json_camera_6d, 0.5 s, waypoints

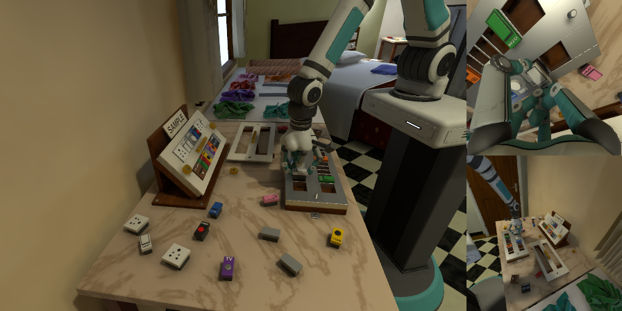R 195 43 766, 4 84 54, -98 -7 17, 35, tips 0 -45 147, -20 7 91, 9 13 147, -9 13 148, 14 4 117. Base. Camera 1294, -5 -86 -51
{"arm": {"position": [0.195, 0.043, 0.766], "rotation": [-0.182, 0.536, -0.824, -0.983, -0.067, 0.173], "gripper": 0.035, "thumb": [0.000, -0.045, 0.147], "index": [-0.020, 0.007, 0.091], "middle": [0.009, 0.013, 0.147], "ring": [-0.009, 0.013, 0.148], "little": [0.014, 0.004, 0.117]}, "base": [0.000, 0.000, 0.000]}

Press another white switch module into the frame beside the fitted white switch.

{"arm": {"position": [0.195, 0.057, 0.774], "rotation": [-0.182, 0.535, -0.825, -0.983, -0.067, 0.173], "gripper": 0.020, "thumb": [0.000, -0.031, 0.143], "index": [-0.020, 0.007, 0.093], "middle": [0.008, 0.004, 0.144], "ring": [-0.008, 0.004, 0.144], "little": [0.017, 0.005, 0.113]}, "base": [0.000, 0.000, 0.000]}
